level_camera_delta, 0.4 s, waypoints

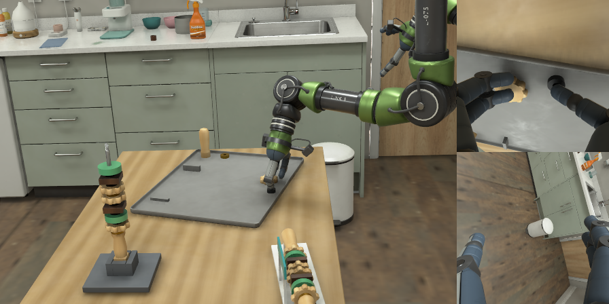R 458 435 1961, -45 54 71, 19 -72 67, 126, tips 0 -75 146, 12 74 147, -12 74 147. L 77 659 1511, -14 97 19, -34 13 -93, 43, tips 0 30 129, 12 -30 131, -12 -30 131. Base. Camera 675, -2 35 94, 100 6 0

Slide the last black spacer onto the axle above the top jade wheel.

R500500500t500500500i500500500m500500500 L495501482500500500502t500502501i500500500m500500500 B500500500
